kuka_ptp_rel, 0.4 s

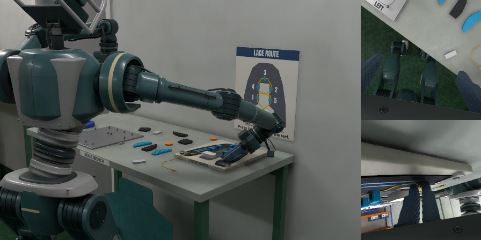R joints 62 61 -83 43 -49 107 -135, 388 -455 33, -31 73 -60, -92 -39 0, 6. L joints 112 17 -84 104 -67 96 -91, 352 5 288, 0 0 -100, 0 -100 0, 110. Torso joints 416. Base. Camera -1119 -823 544, 91 34 -23, 35 -94 0

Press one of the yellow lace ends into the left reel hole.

R: PTP_REL {A1 0.67, A2 1.89, A3 -0.04, A4 3.93, A5 -1.00, A6 -1.97, A7 1.57}
R: GRIP(0.0)
L: PTP_REL {A1 0.02, A2 0.03, A3 0.02, A4 0.08, A5 0.02, A6 -0.01, A7 0.06}
